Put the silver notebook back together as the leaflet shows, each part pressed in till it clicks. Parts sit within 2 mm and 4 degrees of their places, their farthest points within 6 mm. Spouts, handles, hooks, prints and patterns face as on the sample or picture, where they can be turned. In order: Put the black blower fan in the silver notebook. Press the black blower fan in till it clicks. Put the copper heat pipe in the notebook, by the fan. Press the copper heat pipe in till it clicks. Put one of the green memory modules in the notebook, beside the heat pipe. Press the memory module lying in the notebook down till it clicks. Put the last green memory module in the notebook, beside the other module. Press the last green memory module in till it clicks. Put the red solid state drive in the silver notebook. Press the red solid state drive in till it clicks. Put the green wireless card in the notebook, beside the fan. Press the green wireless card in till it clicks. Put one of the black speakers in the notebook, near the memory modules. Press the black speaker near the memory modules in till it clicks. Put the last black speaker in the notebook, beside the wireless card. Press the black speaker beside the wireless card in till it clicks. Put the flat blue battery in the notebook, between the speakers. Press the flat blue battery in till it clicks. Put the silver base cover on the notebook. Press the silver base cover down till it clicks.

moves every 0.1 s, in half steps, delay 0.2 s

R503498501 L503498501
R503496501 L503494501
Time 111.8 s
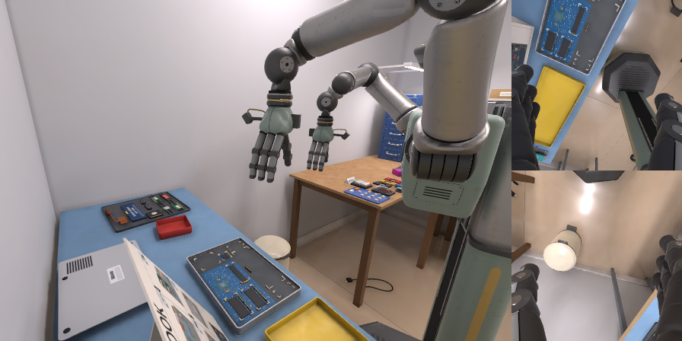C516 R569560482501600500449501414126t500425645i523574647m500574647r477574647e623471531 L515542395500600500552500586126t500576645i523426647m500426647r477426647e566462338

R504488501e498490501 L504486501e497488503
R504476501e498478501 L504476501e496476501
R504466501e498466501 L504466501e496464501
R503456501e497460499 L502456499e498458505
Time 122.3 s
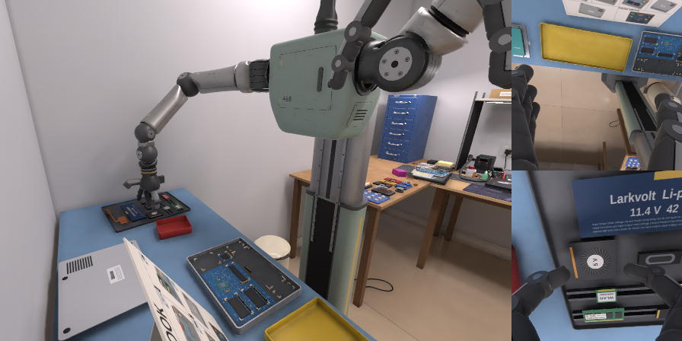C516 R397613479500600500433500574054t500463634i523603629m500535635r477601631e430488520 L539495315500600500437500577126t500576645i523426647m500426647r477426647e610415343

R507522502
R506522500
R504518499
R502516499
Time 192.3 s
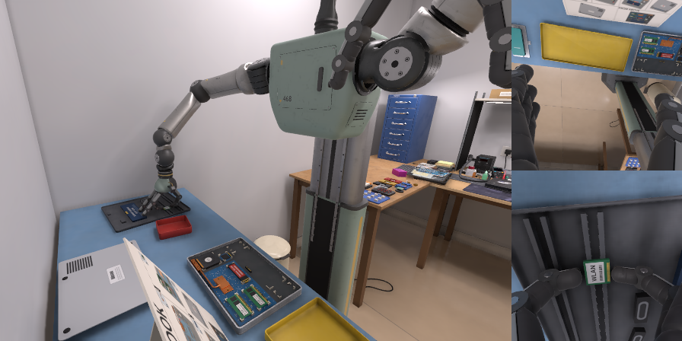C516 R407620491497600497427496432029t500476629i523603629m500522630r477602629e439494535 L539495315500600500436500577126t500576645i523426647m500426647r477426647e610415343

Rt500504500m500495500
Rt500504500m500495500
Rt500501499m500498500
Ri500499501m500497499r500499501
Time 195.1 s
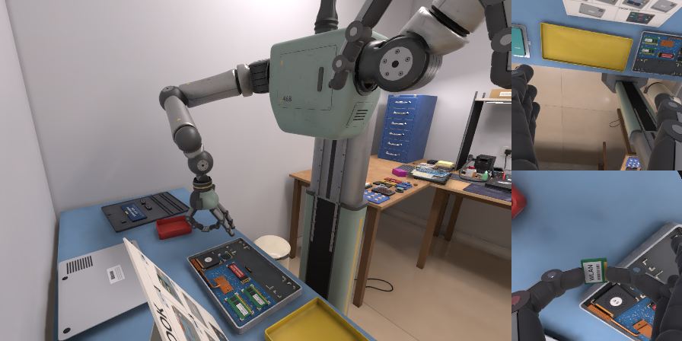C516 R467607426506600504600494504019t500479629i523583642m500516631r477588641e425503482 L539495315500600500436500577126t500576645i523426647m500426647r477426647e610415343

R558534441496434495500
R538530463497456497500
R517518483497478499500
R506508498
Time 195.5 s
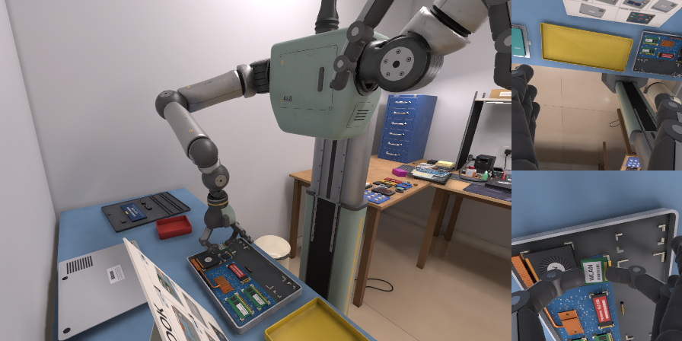C516 R481613411507600506582491556019t500479629i523583642m500516631r477588641e431508458 L540495314500600500437500577126t500576645i523426647m500426647r477426647e610415343

hold
R499500503500500500500
hold
hold
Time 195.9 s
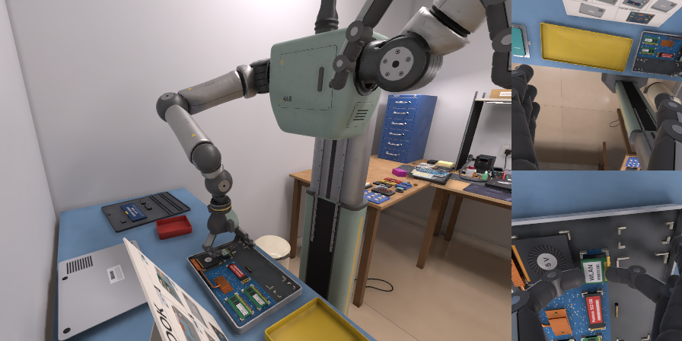C516 R482615410507600505579491561019t500479629i523583642m500516631r477588641e433510454 L539495315500600500437500577126t500576645i523426647m500426647r477426647e610415343

R501498502
hold
R499498504
hold
hold
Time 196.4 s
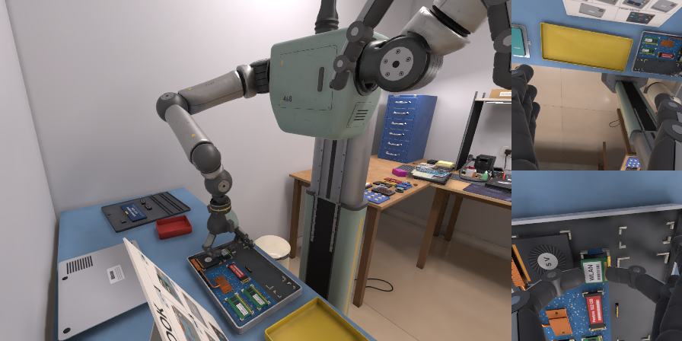C516 R482615409507600506579491561019t500479629i523583642m500516631r477588641e433510454 L539495315500600501436500577126t500576645i523426647m500426647r477426647e610415343

hold
R501502504
R503506503
R505510502t500503499i500499501m500494497
R504512501
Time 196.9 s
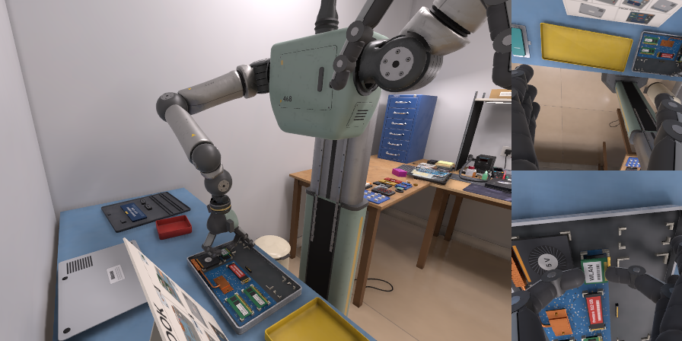C516 R482615410507600506579491561019t500479629i523583642m500516631r477588641e433510454 L539495315500600500436500577126t500576645i523426647m500426647r477426647e610415343

R503510501
R501506504
hold
hold
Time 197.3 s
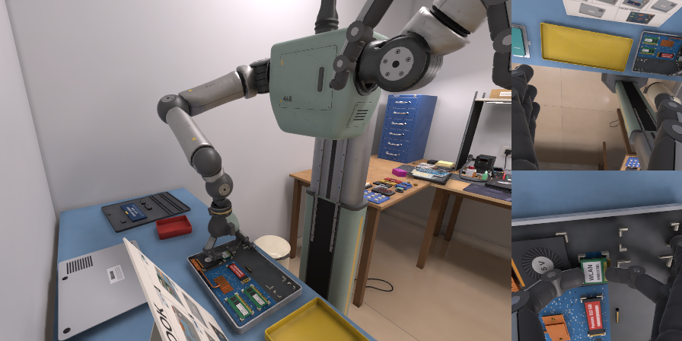C516 R483617410507600506579491561019t500479629i523583643m500516631r477588641e434511454 L539495315500600500436500577126t500576645i523426647m500426647r477426647e610415343

R501504504t500503499m500496498
Rt500501499i500499500m500498499
Rt500499500i500499500m500501500
Ri500501500
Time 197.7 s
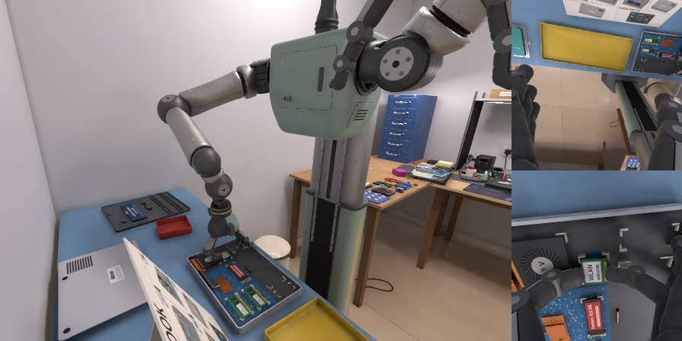C516 R483617410507600506579491561019t500479629i523583643m500516631r477588640e434511454 L539495315500600500436500577126t500576645i523426647m500426647r477426647e610415343

R501498504t500498501i500500501m500501500
R501492504i500500501m500502500
R501486504t500497500m500502500
R501482504t500499500i500502499m500502500r500501499
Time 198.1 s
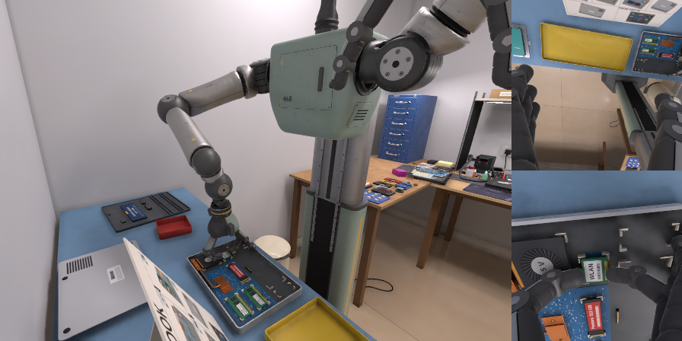C516 R483617410508600506579490561021t500478629i523583643m500517631r477588641e434511454 L539495315500600501437500577126t500576645i523426647m500426647r477426647e610415343

R501486502i500509494m500502500r500508494
Rt500501500i500514490m500502500r500510493
Ri500515489r500511492
Ri500511491r500508493
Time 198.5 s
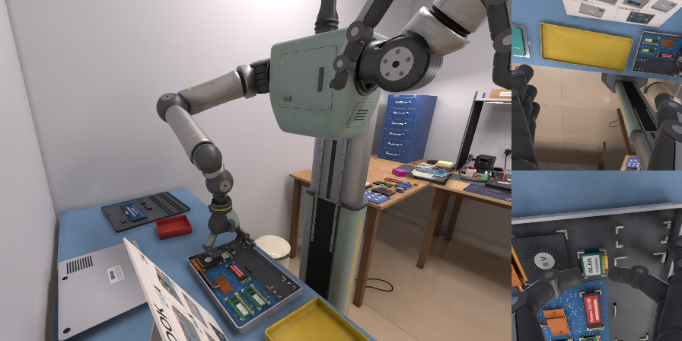C516 R483614410507600506579491561025t500476629i523585642m500519631r477589640e433510454 L540495315500600500436500577126t500576645i523426647m500426647r477426647e610415343

Rt500503500i500508494m500498500r500506495
R499500504t500506500m500495500
R499502504498500501500m500495500
R501502504497500503500m500495500
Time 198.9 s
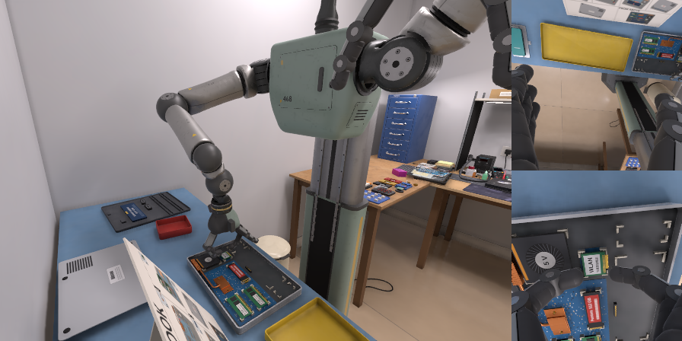C516 R483614410507600506579491561025t500478629i523600631m500520631r477599632e433510454 L539495315500600500436500577126t500576645i523426647m500426647r477426647e610415343

R501502504497500503500t500503500m500495500
R501502504497500503500t500503500m500495500
R502504506497500503500t500504499m500494499
R501504504497500503500t500504499m500494499
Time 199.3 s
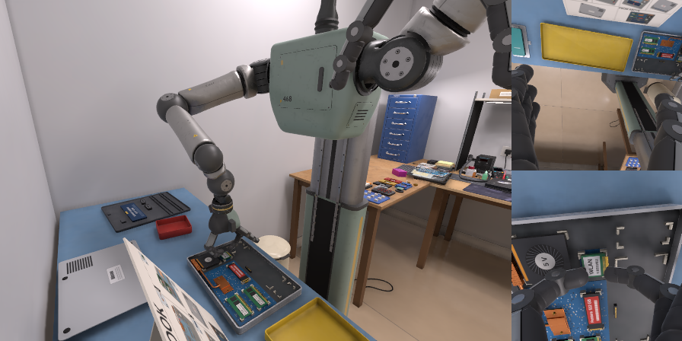C516 R483615410505600504579493561014t500483630i523603629m500514631r477602629e433510454 L539495315500600500436500577126t500576645i523426647m500426647r477426647e610415343

R499504504497500503500t500504499m500495500
R499508504t500504499m500495500
R499516504t500504500
R501522502t500504500
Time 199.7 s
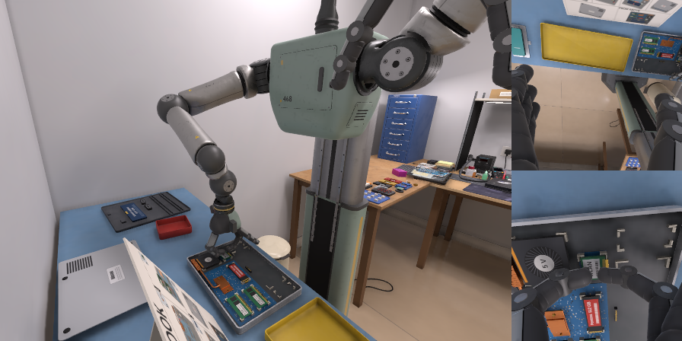C516 R483616410503600502579496561004t500486629i523603629m500508630r477602629e433511455 L539495315500600500436500577126t500576645i523426647m500426647r477426647e610415343

R501526502498500501500t500504500
R501532504t500503501
R504536505
R505536507t500501503
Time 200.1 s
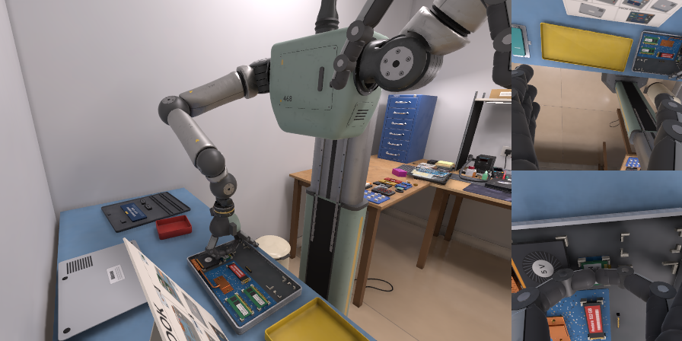C516 R482618410502600501579498561000t500490627i523603629m500505628r477602629e434512455 L540495315500600500437500577126t500576645i523426647m500426647r477426647e610415343

Rm500499504
hold
Rt500495504m500500504
R505532507t500498503i500501499m500499502
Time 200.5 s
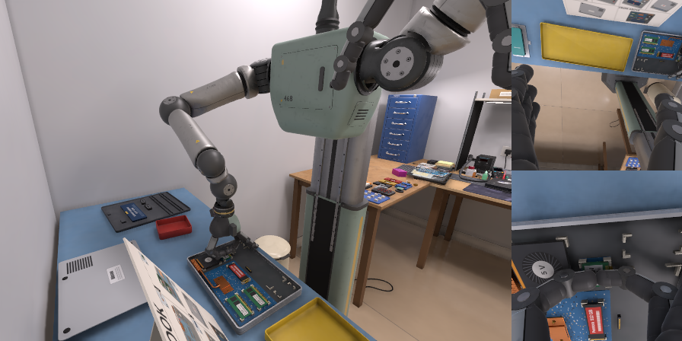C516 R482619410502600500579499561000t500491624i523603629m500506626r477603629e434513456 L540495315500600500436500577126t500576645i523426647m500426647r477426647e610415343

R505526507t500496504m500503503
R503516508t500493505i500499500m500509505
R503492508t500490506m500512506e499488492
R501466508t500489506i500498501m500514506e492474496
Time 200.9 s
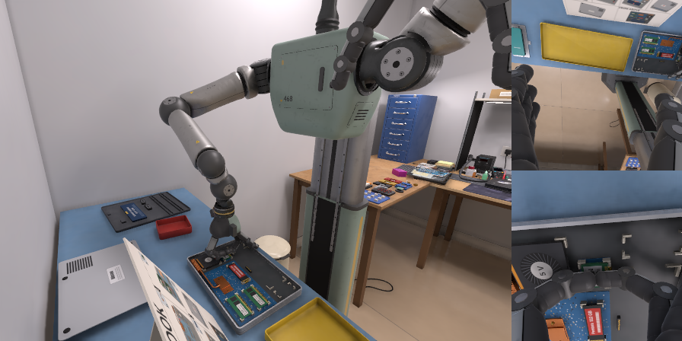C516 R482619410502600500579498561000t500490623i523603629m500506625r477603629e434513456 L540495315500600500436500577126t500576645i523426647m500426647r477426647e610415343

R485444518t500490504i500502498m500512504
R466438535t500496501i500502498m500504501
R436456559502498499500i500505496
R410476581i500502498m500499500
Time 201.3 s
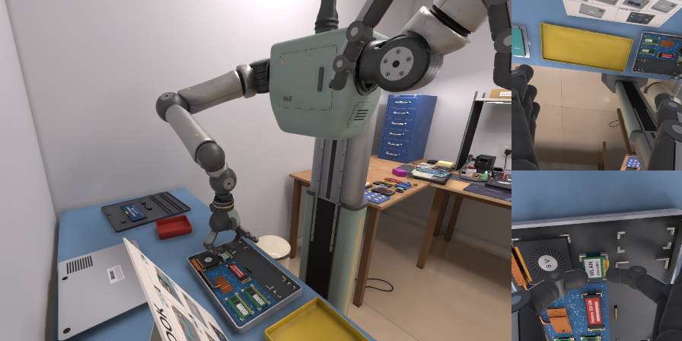C516 R481613412502600501579498561019t500481628i523598633m500518630r477603629e432508457 L539495314500600501436500577126t500576645i523426647m500426647r477426647e610415343

R394490595502498499500i500503497
R388498597i500504496
R387500600501496497500i500503498e497464628
R389500599i500502498e507464621
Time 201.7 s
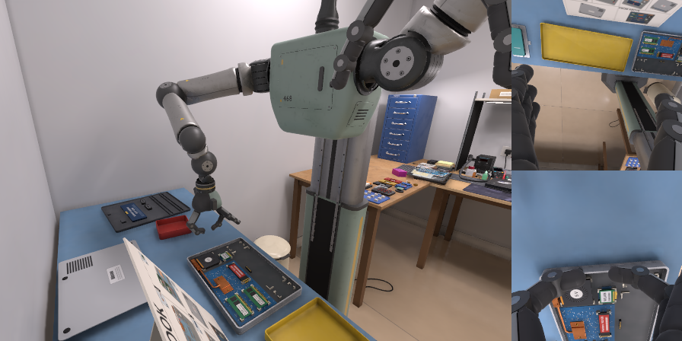C516 R463606427503600502578497562022t500479628i523598633m500519631r477603629e425500480 L539495315500600501437500577126t500576645i523426647m500426647r477426647e610414343

R392498596500498500500i500504496e517472607
R390498596500496500500e521472594
R387498600
R389500599502498499500
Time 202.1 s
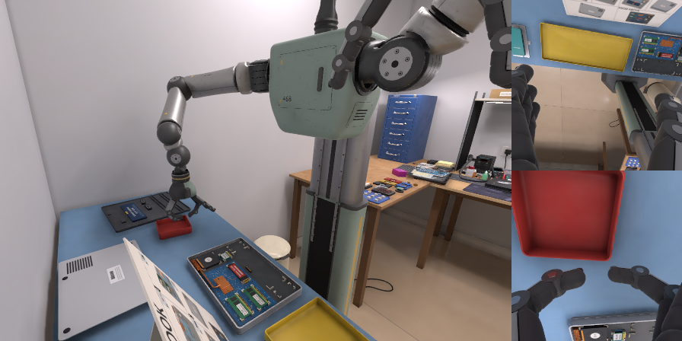C516 R438606449504600503577495564022t500479628i523599632m500519631r477603629e426492507 L539495315500600500436500577126t500576645i523426647m500426647r477426647e610415343

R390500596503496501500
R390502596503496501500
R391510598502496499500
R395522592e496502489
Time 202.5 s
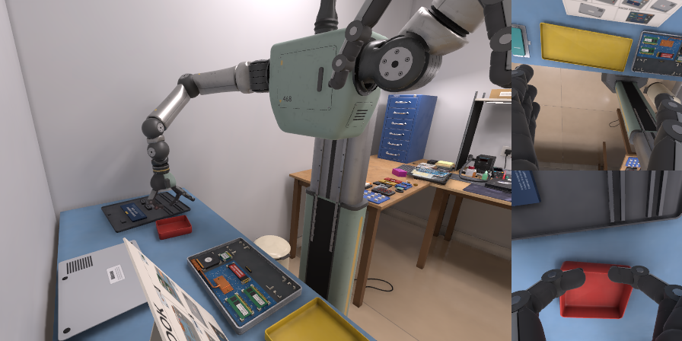C516 R414607470505600503575494565022t500479628i523602629m500519631r477603629e431489522 L539495315500600500436500577126t500576645i523426647m500426647r477426647e610415343

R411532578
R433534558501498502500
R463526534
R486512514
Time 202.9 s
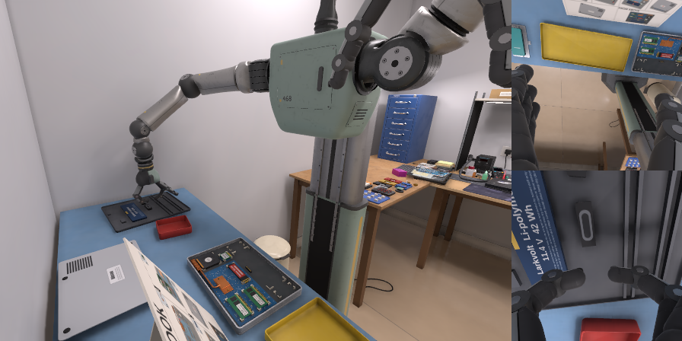C516 R391611490506600504574493567022t500479628i523602629m500519631r477603629e431490521 L539495315500600500436500577126t500576645i523426647m500426647r477426647e610414343

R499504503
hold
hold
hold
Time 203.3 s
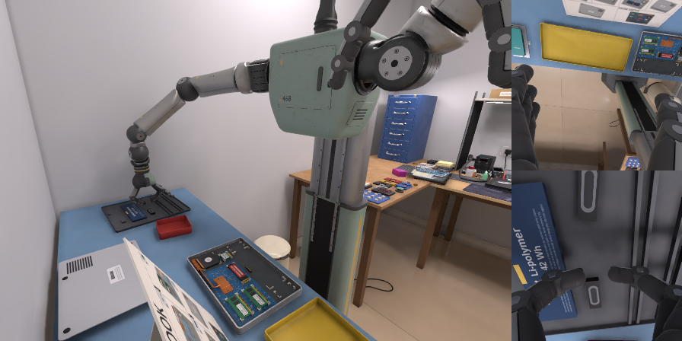C516 R385616495506600504574493567022t500479628i523602629m500519631r477603629e430492519 L539495315500600500437500577126t500576645i523426647m500426647r477426647e610415343

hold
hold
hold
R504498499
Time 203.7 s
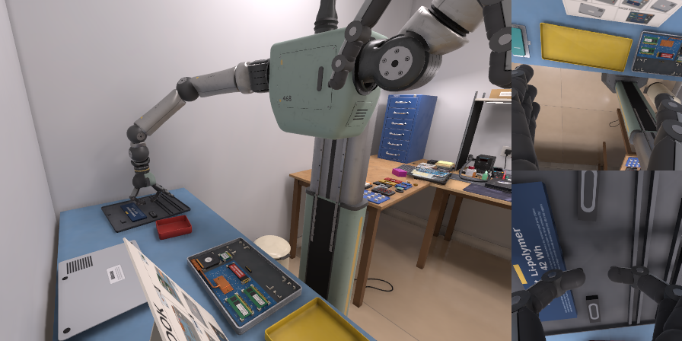C516 R385616494505600504574493567022t500479628i523602629m500519631r477603629e430492519 L539495315500600500436500577126t500576645i523426647m500426647r477426647e610415343

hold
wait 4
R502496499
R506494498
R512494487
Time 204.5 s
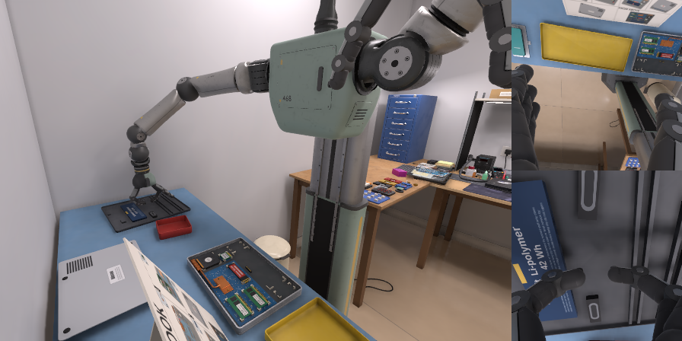C516 R386616494505600504574493567022t500479628i523602629m500519631r477603629e430492518 L539495315500600500436500577126t500576645i523426647m500426647r477426647e610414343

R520496474
R535498454502498499500
R546498439
R544500440501498502500
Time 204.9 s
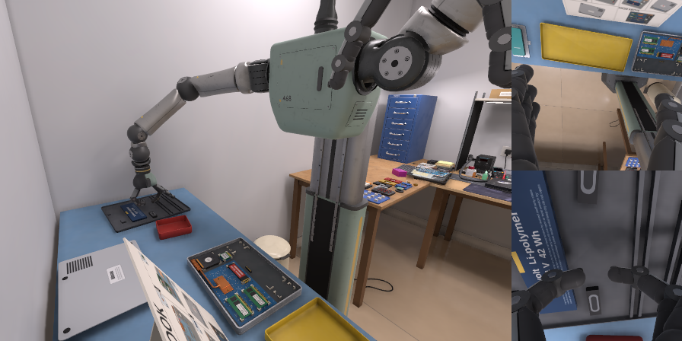C516 R389615490505600504574493567022t500479628i523602629m500519631r477603629e430492519 L539495315500600500436500577126t500576645i523426647m500426647r477426647e610414343

R536500453
R523500470
R512500487
hold
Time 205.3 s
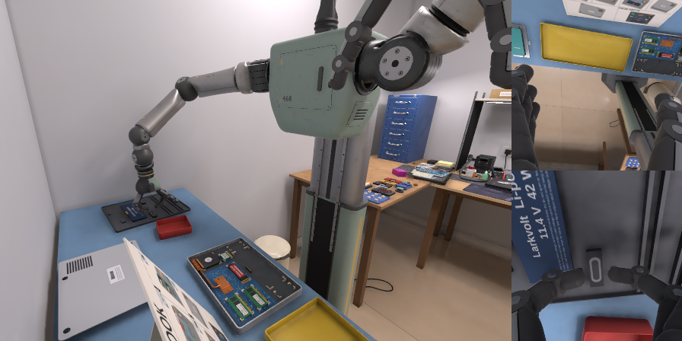C516 R397615478505600505573493568022t500479628i523602629m500519631r477603629e429492517 L539495315500600500436500577126t500576645i523426647m500426647r477426647e610414343

hold
hold
R502504499
R500510500
R501516502
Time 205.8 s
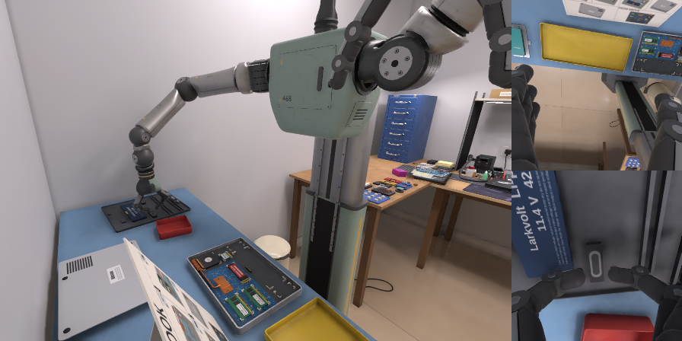C516 R398616478505600505573493568022t500479628i523602629m500519631r477603629e429493516 L539495315500600500437500577126t500576645i523426647m500426647r477426647e610415343

R501520504499498498500
R503516501
R502508499500500500500
Rt500500501
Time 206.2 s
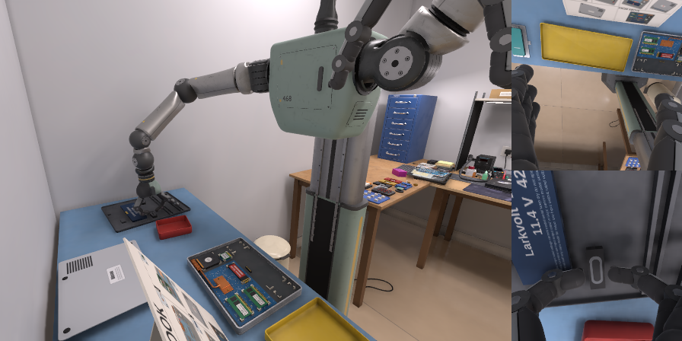C516 R397619478505600505572493569022t500479628i523602629m500519631r477603629e429494514 L539495315500600500436500577126t500576645i523426647m500426647r477426647e610415343

Rt500499502
hold
hold
Rt500502502m500496500
Rt500503502m500495500
